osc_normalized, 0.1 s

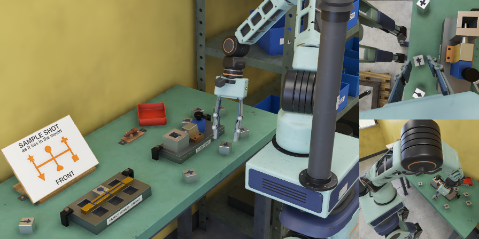R 352 -148 61, -11 36 -93, 95 31 0, 50. Base. Camera -508 1223 987, 53 -70 -47, -80 -60 -3

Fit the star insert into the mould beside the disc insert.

[-0.002, 0.012, -0.026, 0.000, 0.000, 0.000, 0.27, 0.000, 0.000, 0.000]
